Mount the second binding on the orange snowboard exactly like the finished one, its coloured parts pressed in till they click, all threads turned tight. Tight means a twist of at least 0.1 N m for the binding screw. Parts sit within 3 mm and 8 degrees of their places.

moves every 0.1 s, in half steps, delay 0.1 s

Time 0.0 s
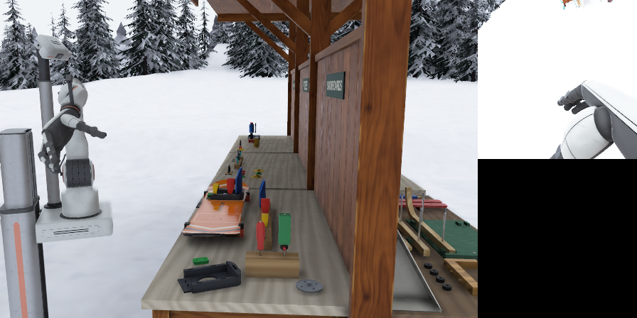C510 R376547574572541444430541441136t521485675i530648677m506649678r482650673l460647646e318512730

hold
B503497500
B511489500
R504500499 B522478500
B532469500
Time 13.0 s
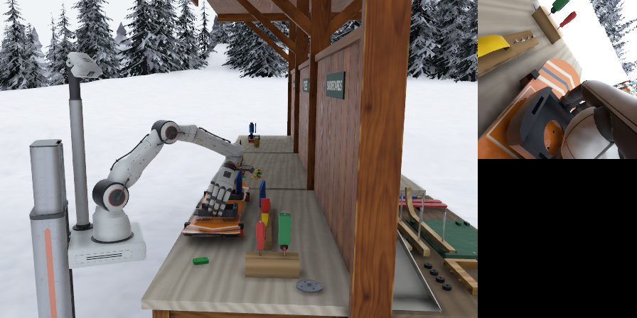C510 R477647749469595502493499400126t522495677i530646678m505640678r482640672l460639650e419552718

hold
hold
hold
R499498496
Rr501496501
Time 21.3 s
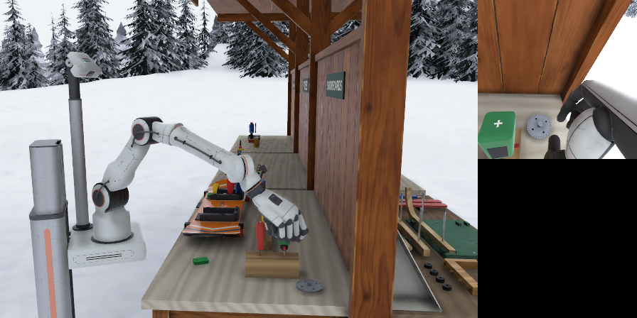C510 R542633589513595528585504447016t524540655i524593657m509562605r486557594l470555585e419547641

R563588479506484489500
R559588488506486491500
R554588493506486491500
R541570500504488491500
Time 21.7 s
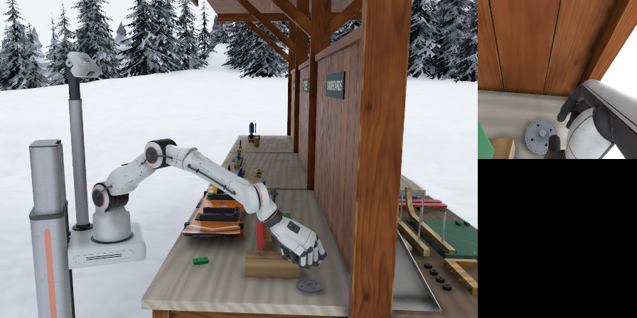C510 R554649586513593533590503457016t524540655i524593657m509562605r486557594l470555585e429562633

R527550501503492493500
R515520503
R505506503502500498500
R500498502
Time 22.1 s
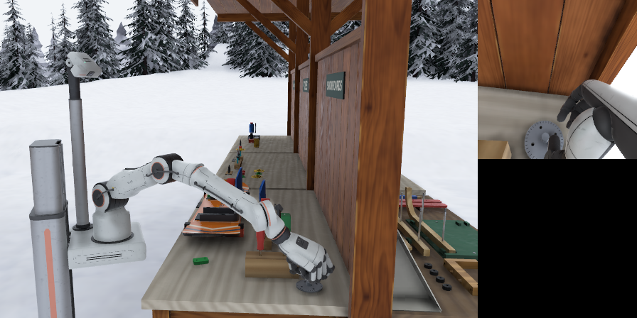C510 R559658586514592536592501462016t524540655i524593657m509562605r486557594l470555585e435575629

hold
hold
R499498504496492501500
R499498506490484502500
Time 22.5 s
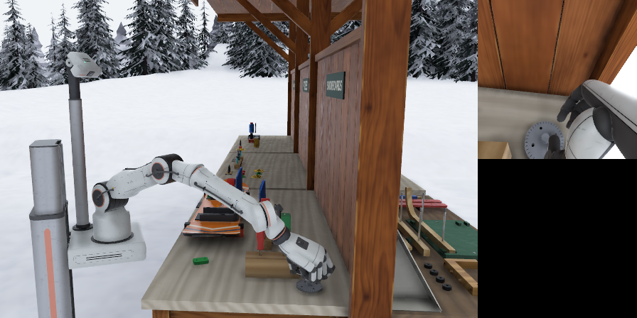C510 R559658586514592536593500464016t524540655i524593657m509562605r486557594l470555585e435576629

R497496507486476503500
R495492505482470504500
R495486503480468502500
R493486504480468502500
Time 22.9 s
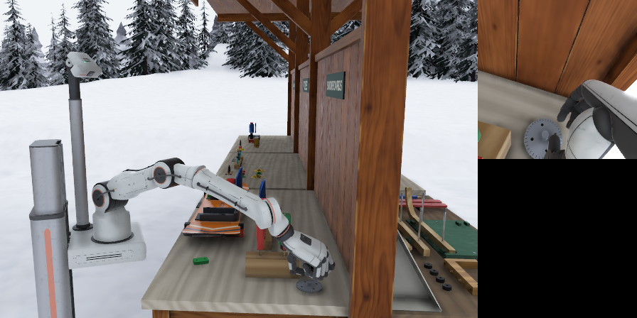C510 R558658586506596527598499481016t524540655i524593657m509562605r486557594l470555585e437579628

R491488504480468500500
R491486506480468500500
R494486509479468498500
R495492513479468498500
